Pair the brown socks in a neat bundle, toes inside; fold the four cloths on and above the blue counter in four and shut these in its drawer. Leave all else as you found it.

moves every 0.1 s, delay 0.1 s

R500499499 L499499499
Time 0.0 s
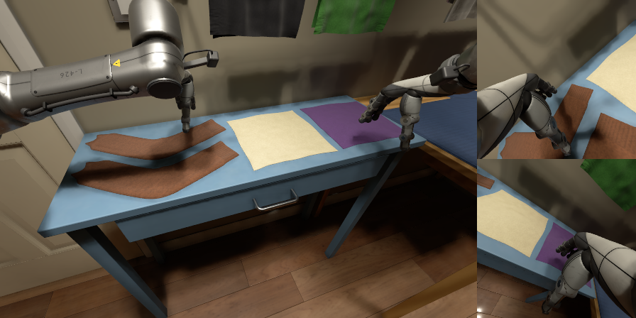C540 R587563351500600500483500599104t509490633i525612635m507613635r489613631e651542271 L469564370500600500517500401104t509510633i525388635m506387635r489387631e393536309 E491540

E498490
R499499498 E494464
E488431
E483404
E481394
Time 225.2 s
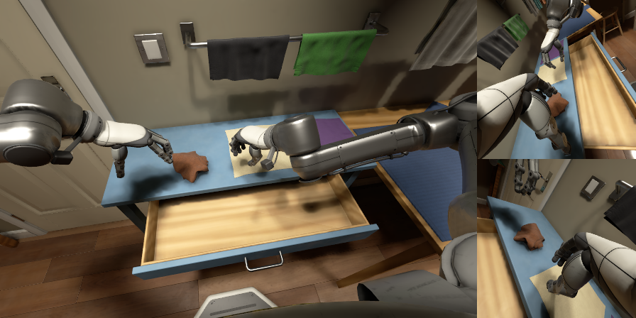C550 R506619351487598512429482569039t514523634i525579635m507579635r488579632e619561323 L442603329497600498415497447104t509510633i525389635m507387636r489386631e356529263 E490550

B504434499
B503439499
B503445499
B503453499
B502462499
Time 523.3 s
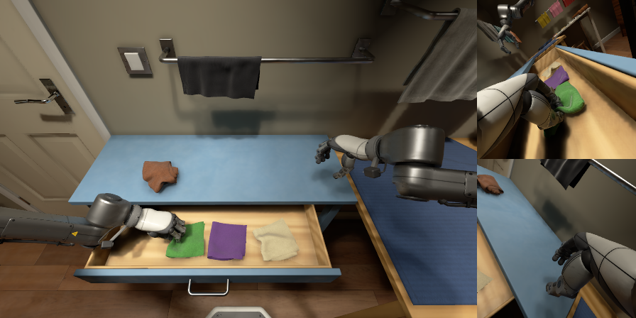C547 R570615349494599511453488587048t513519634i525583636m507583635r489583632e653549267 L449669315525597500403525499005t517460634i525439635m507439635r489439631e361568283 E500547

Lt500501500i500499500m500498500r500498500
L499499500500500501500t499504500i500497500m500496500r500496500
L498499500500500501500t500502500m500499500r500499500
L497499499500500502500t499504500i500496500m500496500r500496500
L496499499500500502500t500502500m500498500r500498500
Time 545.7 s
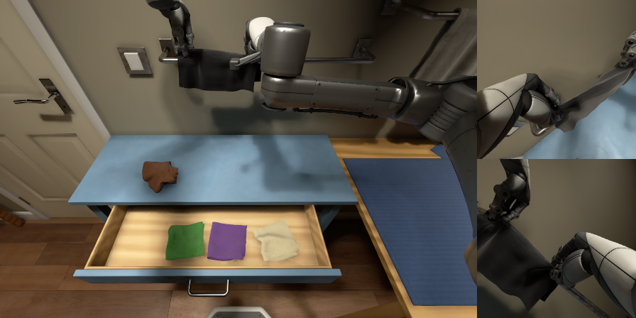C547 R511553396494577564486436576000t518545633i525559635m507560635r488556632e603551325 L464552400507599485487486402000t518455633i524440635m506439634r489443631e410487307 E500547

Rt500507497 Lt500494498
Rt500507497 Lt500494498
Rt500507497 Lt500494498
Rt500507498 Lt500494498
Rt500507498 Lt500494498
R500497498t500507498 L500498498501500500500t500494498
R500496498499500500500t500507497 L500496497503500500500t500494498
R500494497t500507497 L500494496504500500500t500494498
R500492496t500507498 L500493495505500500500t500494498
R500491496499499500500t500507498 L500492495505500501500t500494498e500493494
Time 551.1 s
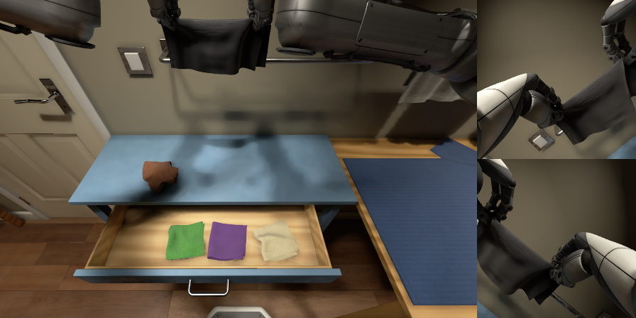C547 R512528377493585553485447583000t518545633i525560635m507560634r488556632e603530324 L465528377505586551487551415000t518455633i524440635m506439634r489444631e385484281 E500547

R502501493t500507497 L503502493t500494498
R503503494499500500500t500507497 L503504494t500494498
R503507494498500500500t500507498 L503507494t500494498
R503510495t500507498 L503510495499501500500t500494498
R503513495499500500500t500507498 L503513495t500494498
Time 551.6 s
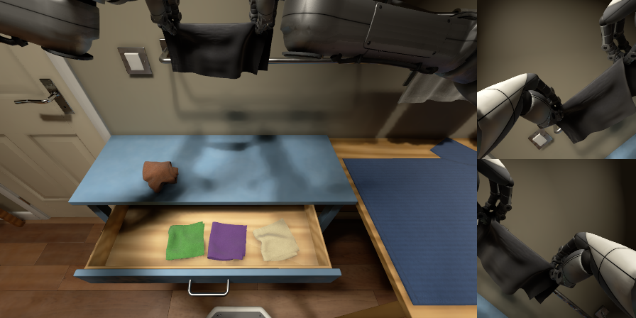C547 R513530374493586551485448584000t518545633i525560635m507560634r488556632e604531323 L466530373505585552487552416000t518455633i524440635m506439634r489444631e384484281 E500547

R503516496499500500500t500507497 L504515495499500500500t500494498
R504517496t500507497 L504517496t500494498
R504518496499500500500t500507497e506509498 L504518497499500500500t500494498e504504510
R504518496t500507498 L504519497498500500500t500494498
R504518497t500507498 L504518496t500494498
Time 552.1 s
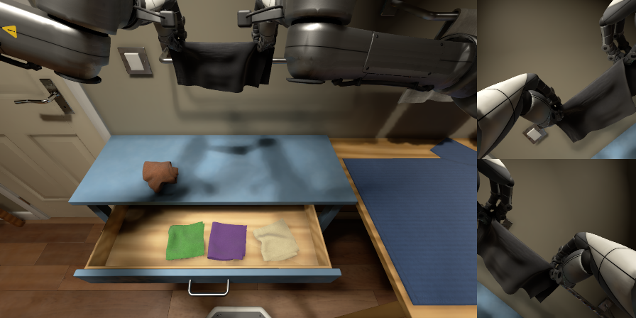C547 R515539372493586550485450585000t518545633i525560635m507560634r488556632e607535323 L468539372505586550487551415000t518455633i524440635m506439634r489444631e384487285 E500547

R504519498t500507498 L504518497t500494498
R504518499t500507497 L504518499t500494498
R504519499499500500500t500507497 L504519499t500494498
R504519499t500507497 L503519499t500494498e505508513
R504520500t500507498 L503520500t500494498e506508513
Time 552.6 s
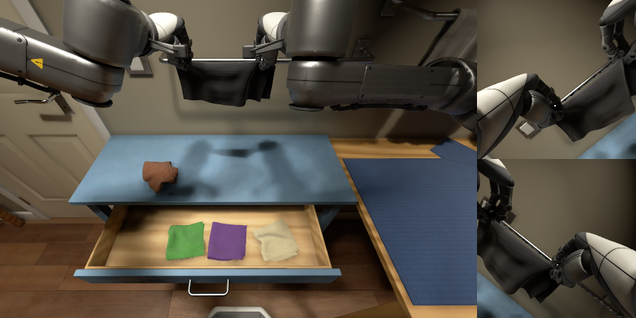C547 R516549372493587549485450585000t518545633i525560635m507560634r488556632e610542322 L470549371505587549487550414000t518455633i524440635m506439634r489444631e385491290 E500547

R503521501t500507498 L504522501t500494498
R504523502t500507498 L504523502t500494498
R504524502t500507497 L504524502t500494498
R504524502t500507497e505516496 L504524502t500494498
R503525502t500507497e505514496 L504524503t500494498
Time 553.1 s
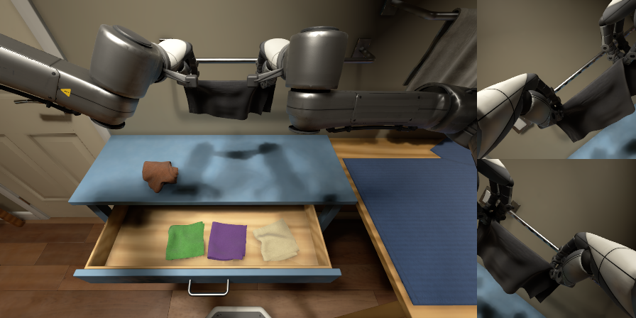C547 R518561373493587549485451586000t518545633i525560635m507560634r488556632e612551320 L472561372505587549487549414000t518455633i524440635m506439634r489444631e388496298 E500547

R504524503t500507498 L504524503t500494498
R504525503t500507498 L503525503t500494498e507515515
R503524503t500507498 L503523503t500494498e508513515
R503523503t500507497 L503523503t500494498e507515515
R503522504t500507497 L503523503t500494498e506517514
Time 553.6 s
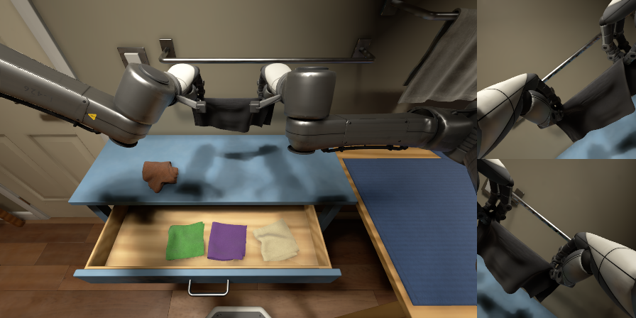C547 R520575375493587549485451586000t518545633i525560635m507560634r488556632e615559318 L474575375505587549487550414000t518455633i524440635m506439634r489444631e391504306 E500547

R503522504t500507497 L503522503t500494498e506517513
R502522503t500507498 L502522504t500494498e506517512
R503522504t500507498 L502522504t500494498e506517512
R502523505t500507498 L502522504t500494498e506518512
R502523505t500507497 L502522505t500494498e506518512
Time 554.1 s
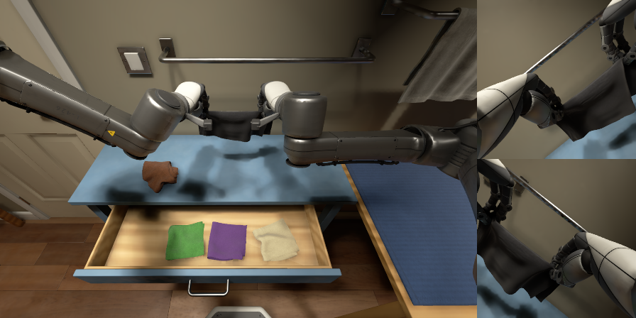C547 R521587378493587549485451586000t518545633i525560635m507560634r488556632e616567316 L475587377505587549487549414000t518455633i524440635m506439634r489444631e394512312 E500547

R502523505t500507497 L502523506t500494498e508520512
R502523506t500507497 L502523506t500494498e507519511
R502522506t500507498 L502523506t500494498e507519510
R502521506t500507498 L502521506t500494498e506518509
R502520505t500507498 L502520506t500494498e505517508
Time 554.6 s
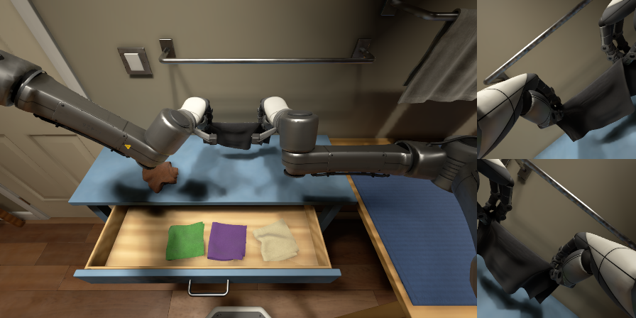C547 R522600381493587549485451586000t518545633i525560635m507560634r488556632e616574313 L476600381505587549487549414000t518455633i524440635m506439634r489444631e397521318 E500547

R502518505t500507497 L502518505t500494498e505515507
R501516505t500507497 L501516504t500494498e505514506
R501513504t500507497 L501513503t500494498e503512505
R501510502t500507498 L500510503t500494498e503509504
R500507501t500507498 L500507502t500494498
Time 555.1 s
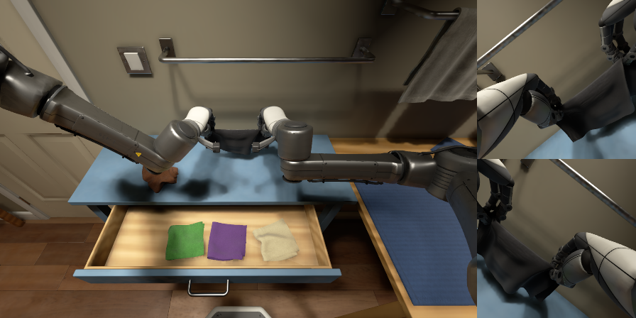C547 R523609384493587549485451586000t518545633i525560635m507560634r488556632e616579312 L477609384505587549487549414000t518455633i524440635m506439634r489444631e399528321 E500547

Rt500507498 Lt500494498
Rt500507497 Lt500494498
Rt500507497 Lt500494498
Rt500507497 Lt500494498
Rt500507498 Lt500494498
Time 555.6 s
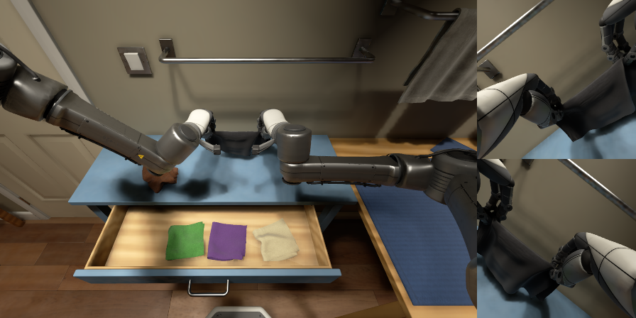C547 R523611385493587549485451586000t518545633i525560635m507560634r488556632e615581311 L477611385505587549487549414000t518455633i524440635m506439634r489444631e400530321 E500547

Rt500507498 Lt500494498
Rt500507498 Lt500494498
Rt500507497 Lt500494498
Rt500507497 Lt500494498
R500500499t500507497 L500500498t500494498
R500502498t500507498 L500502497t500494498
R500505496t500507498 L500505496t500494498
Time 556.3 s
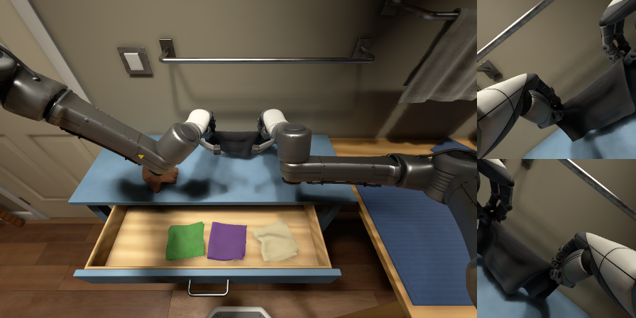C547 R523611385493587549485451586000t518545633i525560635m507560634r488556632e615581311 L477611385505587549487550414000t518455633i524440635m506439634r489444631e400530322 E500547

R500507494t500507498 L500507495t500494498
R500508493t500507497 L500508494t500494498
R500509493t500507497 L500508493t500494498
R500508493t500507497 L500508492t500494498
R500508492t500507498 L500509492t500494498
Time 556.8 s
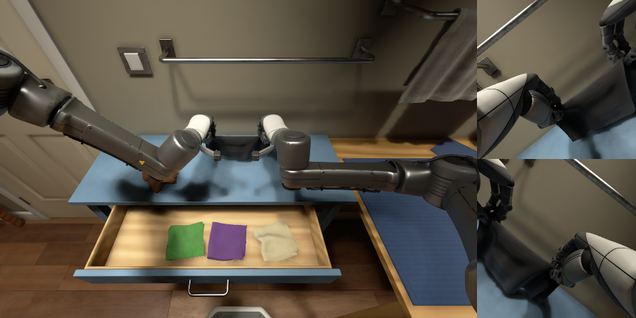C547 R523615383493587549485451586000t518545633i525560635m507560634r488556632e616584310 L477615382505587549487550414000t518455633i524440635m506439634r489444631e400534322 E500547

R500508492t500507498e500504498 L500509492t500494498e503506502
R500508492t500507498e500504498 L500507492t500494498
R500507492t500507497e500505497 L500507492t500494498
R500507491t500507497e500505497 L500507491t500494498
R500507490t500507497 L500507491t500494498
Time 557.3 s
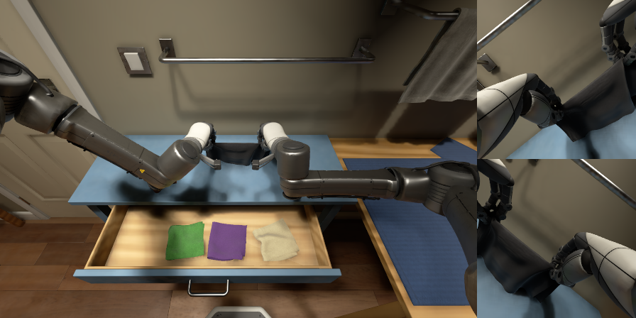C547 R523620379493587549485451586000t518545633i525560635m507560634r488556632e616587308 L477620379505587549487550414000t518455633i524440635m506439634r489444631e400537323 E500547

R500507490t500507498 L500507490t500494498e497511500
R500506490t500507498 L500507490t500494498e494514499
R500506490t500507498 L500506490t500494498e492516498
R500507490t500507497 L500506489499500500500t500494498e494514498
R500507489t500507497 L500507489t500494498e498511499
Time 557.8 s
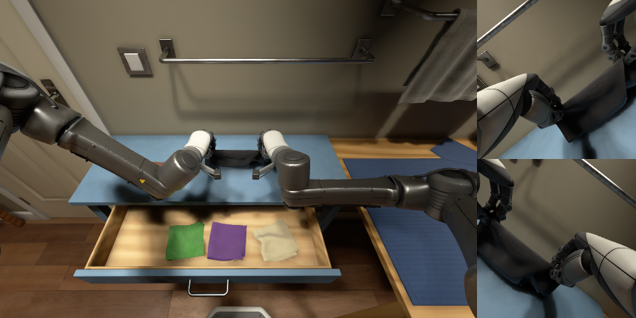C547 R524624374493587549485451586000t518545633i525560635m507560634r488556632e617590306 L477624374505587549487549414000t518455633i525440635m506439634r489444631e398543322 E500547

R499506489t500507497 L500507490t500494498e500507501
R499507489499500500500t500507498 L500508489t500494498
R500507490t500507498 L500506489t500494498
R500506490t500507498 L500506489t500494498
R500506489t500507497 L500506489t500494498
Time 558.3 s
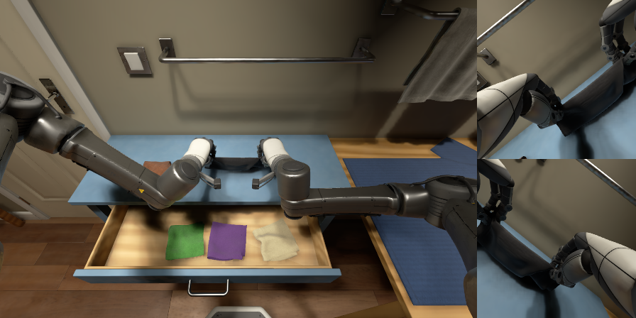C547 R523628369493587548485451586000t518545633i525560635m507560634r488556632e617593303 L477628369505587548487549414000t518455633i525440635m506439634r489444631e398547322 E500547

R500506489499500500500t500507497 L500507490499500500500t500494498
R500507490t500507497 L500506490t500494498
R500507490t500507498 L500506490t500494498e502505501
R500507489499500500500t500507498e500502498 L500507489499500500500t500494498e503505501
R500507489t500507498 L500507489t500494498e503506501
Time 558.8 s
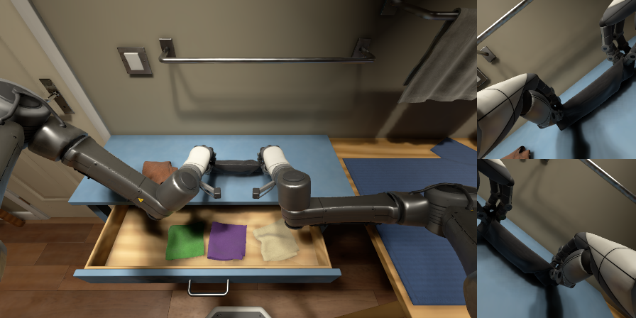C547 R524632364493588548485452586000t518545633i525560635m507560634r488556632e618596301 L477631364506588548487548413000t518455633i525440635m506439634r489444631e398551322 E500547

R500507489499500500500t500507497 L500508489499500500500t500494498
R500508489t500507497 L500508488499500500500t500494498
R500507489499500500500t500507497 L500507488498500500500t500494498
R500507489498500500500t500507498 L500507489t500494498
R500508488t500507498 L500507489499500500500t500494498
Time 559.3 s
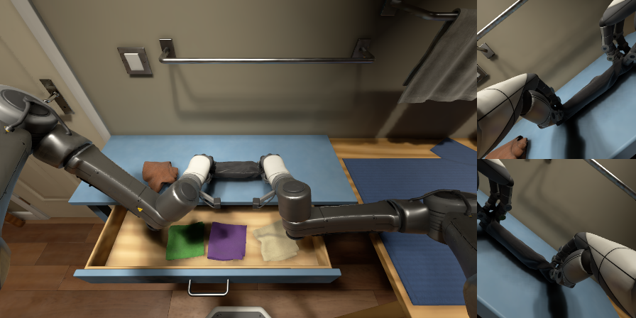C547 R524636359493589546485454587000t518545633i525560635m507560634r488556632e618599299 L477636358506589545487546412000t518455633i525440635m506439634r489444631e398555322 E500547

R500507489498500500500t500507498 L500507489499500500500t500494498e501504501
R500506490t500507497 L500507490498500500500t500494498e501505500
R500506490t500507497 L500506491t500494498e497508498
R500506491499500500500t500507497 L500506491499500500500t500494498e496513496
R500505492498500500500t500507498 L500505492499500500500t500494498e494513495
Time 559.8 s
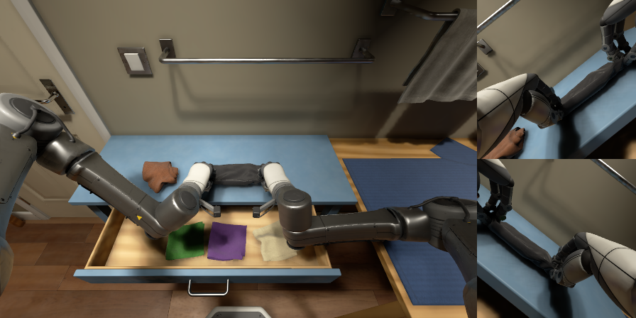C547 R524640353493590544485456589000t518545633i525560635m507560634r488556632e618602296 L477640353506590543487543411000t518455633i525440635m506439634r489444631e398559322 E500547

R500504494t500507498 L500504493t500494498e495510496
R500503495t500507498 L500503494499500500500t500494498
R500502496t500507497 L500502496t500494498
Rt500507497 Lt500494498
Rt500507497 Lt500494498
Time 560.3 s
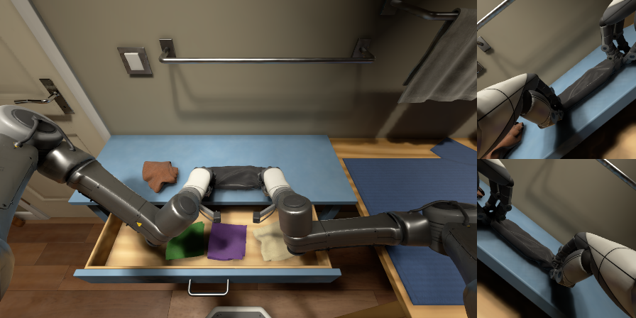C547 R524642351493591542485458589000t518545633i525560635m507560634r488556632e619603295 L477643350506591541487542410000t518455633i524440635m506439634r489444631e397564320 E500547

Rt500507498 Lt500494498
Rt500507498 Lt500494498
Rt500507498 Lt500494498
R500498499t500506498 Lt500494498
Rt500505499i499495499 L500498499t500495499i499505499
R500498499499500500500t500501499i499498499m499500500r500503500 Lt499499500i500502500m500500501r500497500
R499498498t499495501i499502500m500503501r500507500 L500497498499500500500t499506501i500498500m500498501r500493500
R499497498t499493501i500504500r500508500 Lt499507501i500496500m500497500r500493500
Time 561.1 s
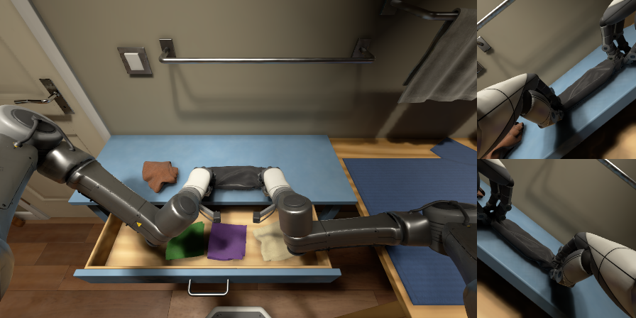C547 R524642350493591541485458590000t518544633i525560635m506560635r488557631e619603295 L477642350506591541487542410000t518456633i525440635m507439635r489442631e397564320 E500547

Rt499493502i500505501m500503501 L500498498t499507501m500497500
R500497499t499495500m500503500r500504500 L500498498t499505500i500496500m500497500r500497500
R500497498499500500500t499497500i500503500m500503500r500503500 L500498498499501500500i500497500m500497500r500497500
R500498497t499497500i500503500m500504500r500504500 L500498497t499503500i500496500m500496500r500496500
R501498497499500499500i500502500m500502500r500502500 L499498496499500500500
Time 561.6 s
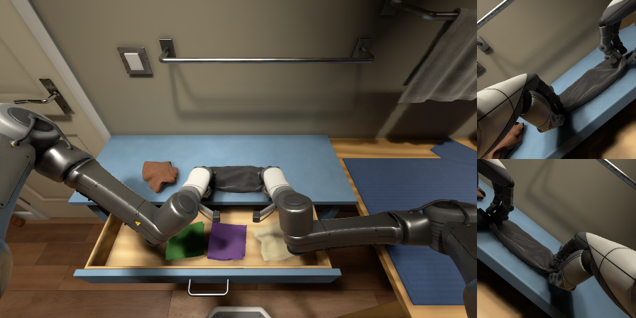C547 R523641350493591540485459590013t516536634i525565635m506566635r488566631e618603295 L477642350506592540487540409014t516464634i524435635m507434635r489434631e396563320 E500547

R501498496498500499500t499496500i500504500m500504500r500504500e501495503 L499498495499500500500t499504500i500496500m500496500r500496500
R501498495t500497500i500502500m500502500r500502500e501495503 L500498495498500500500
R500498495498500500500t499495500i500505500m500505500r500505500 L500498495498500501500t499505500i500496500m500496500r500496500
R500498495t500498500i500502500m500501500r500501500 L500498496498500501500t500503500m500498500
R500497497498500500500t499496500i500504500m500504500r500504500 L499497497498500500500t499505500i500495500m500496500r500495500
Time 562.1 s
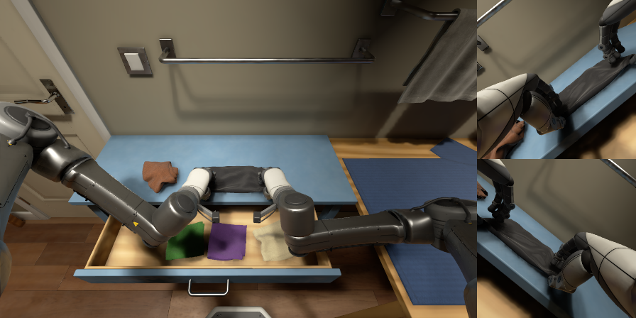C547 R524641348494593537485462591024t515530635i525571636m506571635r488572632e619601296 L477641347505593537486538408025t515470634i524429635m507429635r489428631e396562320 E500547

R500497498498500499500t500498500i500501500m500501500r500501500 L499496498498500500500t500503500i500497500r500497500
R500495499497500499500t499495500i500504500m500505500r500505500 L500495499498500500500t499504500i500496500m500496500r500496500
R500492499497500500500t500498500i500502500m500502500r500502500 L500493500497500501500
R500490500497500500500t499496500i500505500m500504500r500504500 L500490500497500501500t499504500i500496500m500496500r500496500
R500488500497500499500t500499500i500502500m500501500r500501500 L500488500497500500500
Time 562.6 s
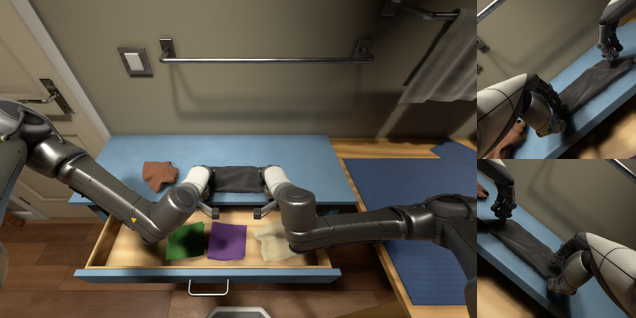C547 R524639347494594533485467593033t515526634i525575636m506575635r488576632e619600297 L477639347505594533486533407035t514475634i525424635m507424635r489423631e395559320 E500547

R499486501497500499500t499496500i500504500m500504500r500504500 L500487500497500500500t499504500i500497500m500496500r500497500e500484501
R499486501497500500500t500498500i500501500m500502500r500502500 L500486501497500501500r500498500
R500487500497500500500t499495500i500504500m500505500r500504500 L501487500497500501500t499503500i500497500m500497500r500497500
R501488499497499499500t500499500i500501500m500501500r500501500 L500487500497500500500
R501488500497498499500t499496500i500504500m500504500r500504500 L496487499497501500500r500498500
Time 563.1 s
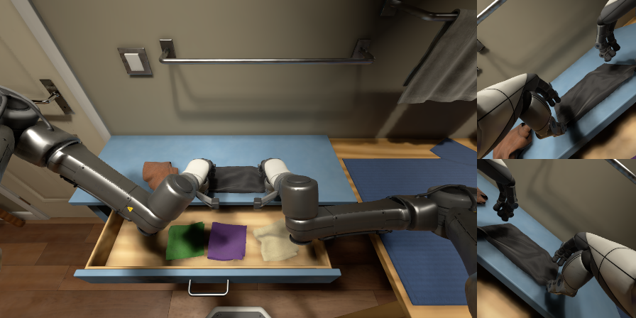C547 R524633348495596527484472595043t514521634i525580636m507580635r488581632e619596300 L477633347504596527486528405045t514480634i525419635m507419635r489418631e394552320 E500547

R502489501497496499500t500499500i500501500m500501500r500502500e506483506 L493486499497503501500t500501500
R504489500497494499500t499496500i500504500m500504500r500504500 L489486499498504501500
R506489499497492498500t500499500i500501500m500501500r501501500 L486485498497506501500
R507488500497491498500t499496500i500504500m500504500r501503500 L482485497497507501500e477474481
R507488500496490499500t500499500i500501500m500501500r500501500 L480485498497508501500
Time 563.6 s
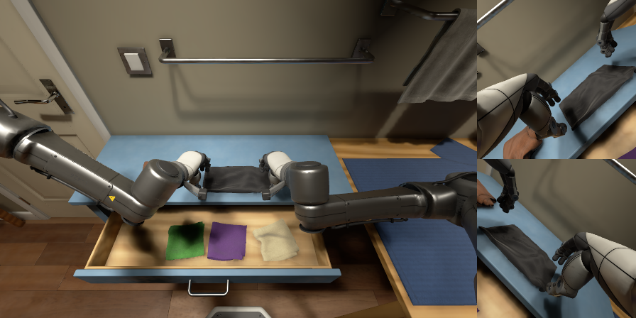C547 R526627348495598521474478594049t513518635i525583636m507584635r489584632e623587302 L472626347504598522479522405047t513481634i525418635m507418635r489417631e387542315 E500547

R508488500496489499500t499496500i500503500m500503500r500503500 L478485498497508501500
R509489500496488499500t500498500m500501500 L478485498497508501500
R509490500497488499500t500497500i500503500m500503500r500503500 L478486497497509500500
R509491500497489499500m500502500 L478487497497509500500
R508492500497489499500t500497500i500503500m500503500r500503500 L479488498498508501500e485481475
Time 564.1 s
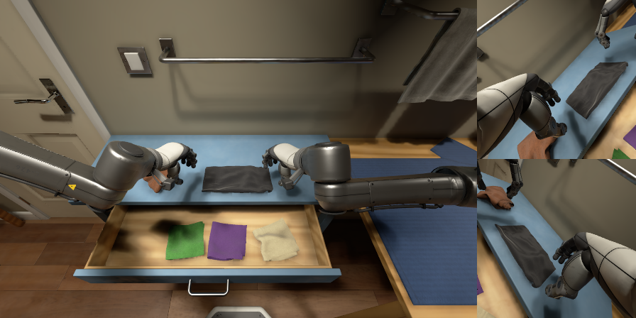C547 R530622348494599514454485588057t513514635i525587636m507587635r489588632e632574300 L460618346506599516464517408047t513481634i525418635m507418635r489417631e373530301 E500547

R507493500497491499500 L482490498498506501500e489484480
R506495500498492500500t500497500i500503500m500503500r500503500 L486492499498505500500
R504497499498495500500m500502500 L490495499499504500500
R502498499499498500500
hold
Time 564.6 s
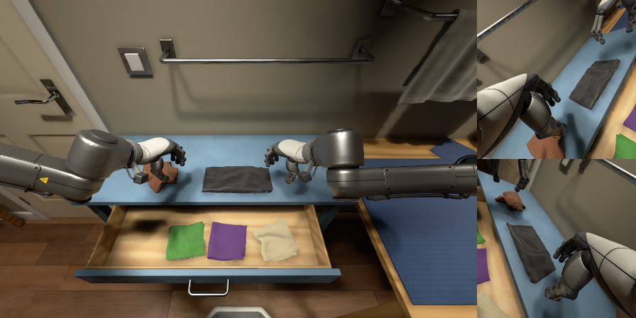C547 R533620348494599508442490581064t512511635i525591636m507591635r489592632e636564297 L453615345507599513454514412047t513481634i525418635m507418635r489417631e366524290 E500547

hold
hold
R496500501500497500500
R492501502500494499500i500499500
R489503504500493499500t500503500i500498500m500499500
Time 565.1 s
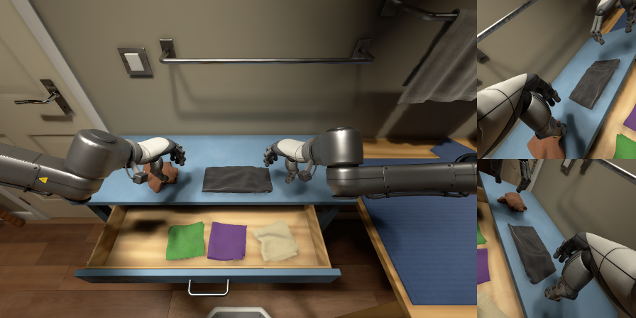C547 R532620349494599508440490579064t512511635i525591636m507591635r489592632e636564298 L453615345506599513455514412047t513481634i525418635m507418635r489417631e366524289 E500547

R487503504499491499500t500500499i500499500
R486504505499490499500t500501500i500499500e490492514
R484504506500489499500i500501500r500499500e487492516
R483505506500488499500e486494516
R482505506499487499500e484494517
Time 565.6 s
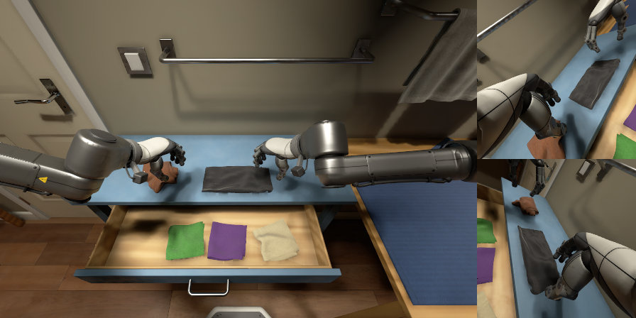C547 R525622352495600506427492567062t512512634i525590636m507590635r489591632e631561304 L453614345506599513455514412047t513481634i525418635m507418635r489417631e366524289 E500547

R482505507499487499500
R481506507499487499500i500499500
R481506507499487499500t500503500i500498500m500498500
R481507507499487499500t500500499i500499500m500499500
R481507507500487499500
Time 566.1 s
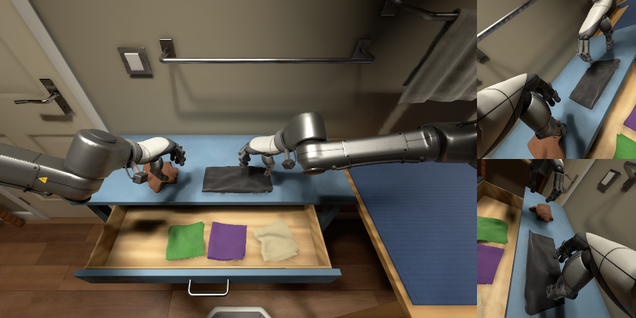C547 R515626356496600503412495548060t512513634i525589636m507589636r489591632e622557313 L453615345506599513455514412047t513481634i525418635m507418635r489417631e366524289 E500547

R482507506500487499500r500499500
R483507505499488499500
R484507505499489499500
R485507504500490499500
R487507503500491499500t500501501
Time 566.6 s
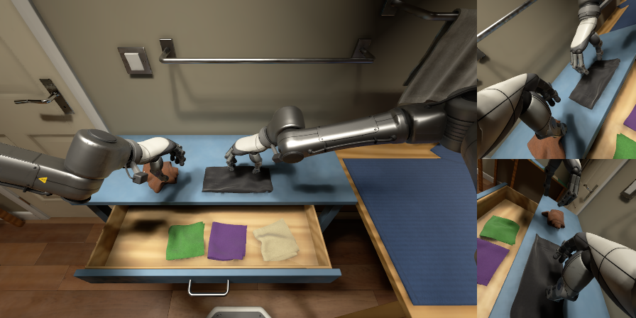C547 R505630359498600501404498527061t512512634i525589636m507589636r489590632e610552322 L453615345506599513455514412047t513481634i525418635m507418635r489417631e366524289 E500547

R489507502500493499500
R491507501500494500500t500501500
R493508500500495500500
R494508500500495500500
R494509499500496500500
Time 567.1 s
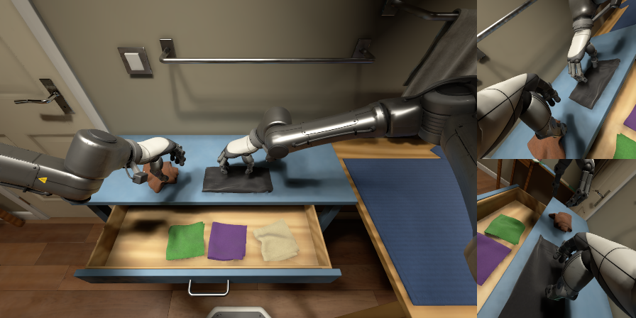C547 R500635360499600500401499515060t512513634i525589636m507589636r489590632e601551326 L453614345506599513455514412047t513481634i525418635m507418635r489417631e367524289 E500547

R494510499500496500500i500499500m500499500r500499500e488503505
R495510499500497500500
R495509499500497500500
R497510499500497500500
R497509499
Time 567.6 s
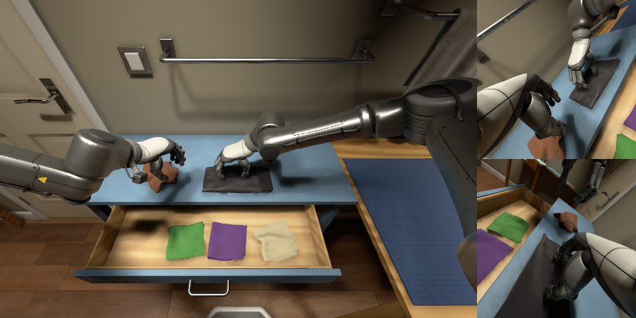C547 R497640360499600499400499508059t512513634i525588636m507588636r489589632e596553328 L453614345507599513455514412047t513481634i525418635m507418635r489417631e367524289 E500547

R498507499501499500500
R499504499501499500500
R500502499
hold
Rm500501500
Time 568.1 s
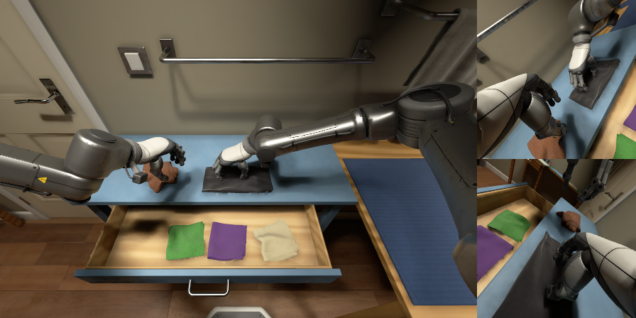C547 R496643361499600500400499506059t512513634i525588636m507588635r489589632e594555329 L453614345507599513455514412047t513481634i525418635m507418635r489417631e366524289 E500547

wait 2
R501500499500502500500
R501500501500503500500
R501500503500505501500m500501500
R501500504500507501500
R501500504500508500500i500501499
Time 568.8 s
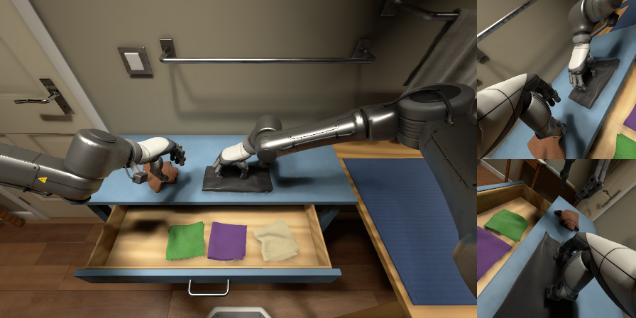C547 R496643362499600500401499510059t512513634i525588636m507589635r489589632e595556329 L453614345507599513455514412047t513481634i525418635m507418635r489417631e367524289 E500547

R502501505500509500500t500500501e501506499
R502501506500509500500i500501500m499500500e501506499
R502501506501510500500i500500501
R502501506501511500500
R502501506500511501500i500499500
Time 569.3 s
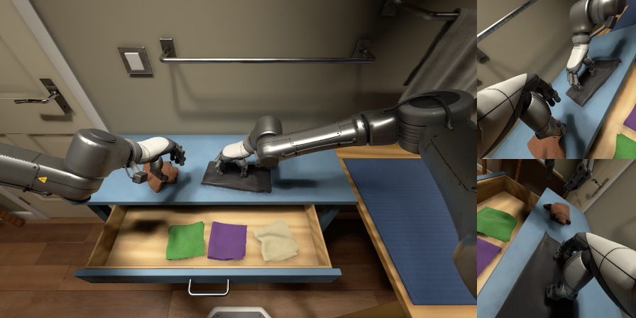C547 R496643365499600500404499526060t512513635i525589635m506589635r489589632e596559328 L453614345507599513455514412047t513481634i525418635m507418635r489417631e367523289 E500547

R502501506500511501500t500503499i500498499r500497500
R502501505501511500500t500508499i500496500m501498500r500495500
R502501505501511500500t501511499i499495500m501496500r500495500
R502501505501511501500t500508499r500495500
R501501505500511501500t500504500i500497500m500496500r500495500
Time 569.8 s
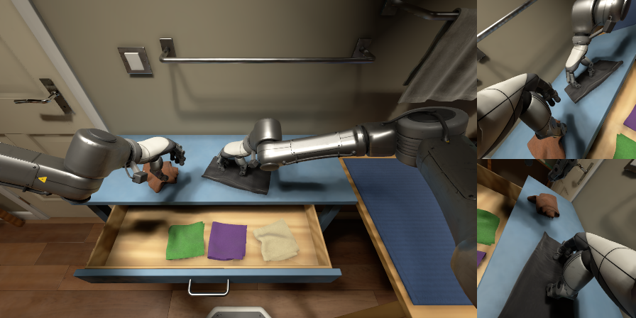C547 R496643368499600500411499545052t513518634i525585635m507587635r489585632e598567326 L453614345507599513455514412047t513481634i525418635m507418635r489417631e366523289 E500547

R501501505500511500500t500501500i500497500r500495500
R501501505500512500500m500497500r500496500
R502501505501513500500i500499500
R502501505501513500500r500498500
R502501505501513500500
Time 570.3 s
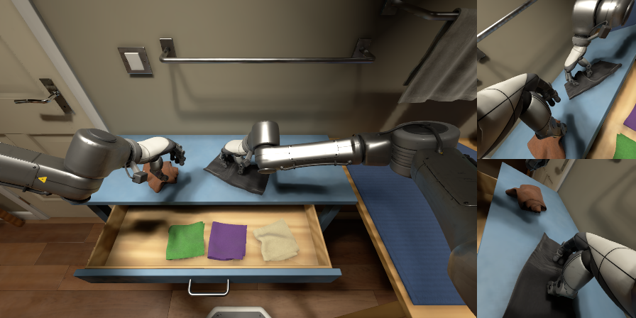C547 R497643371499600500422499563045t514521634i524581635m507582635r489578632e598574324 L453614345507599513455514412047t513481634i525418635m507418635r489417631e367523289 E500547

R502501505500513500500
R501501505500513500500r500499500
R501501504501513500500t500500501
R502501503501513500500
R502501503500513500500m500499500e493507500
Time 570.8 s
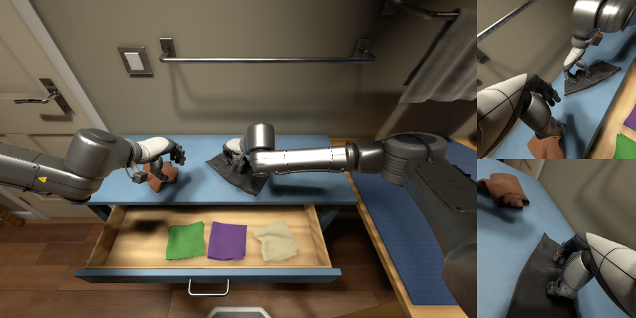C547 R497643374499600501439499579045t514520634i525581635m507582635r489576632e596580323 L453614345507599513455514412047t513481634i525418635m507418635r489417631e367523289 E500547

R501501503500512500500t500501500i500499500r500499500
R501501502501512500500
R501501501501513500500
R501501501501514500500
R501501501501514500500
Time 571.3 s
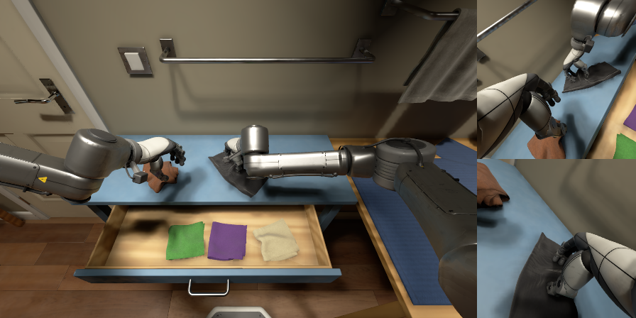C547 R497643376500600501458499591045t513519634i525580635m507581635r489575632e593583323 L453614345507599513455514412047t513481634i525418635m507418635r489417631e367524289 E500547

R502501501501514500500
R501501501500514500500
R501501501500514500500e488506501
R501501501501514500500
R501501501501513500500
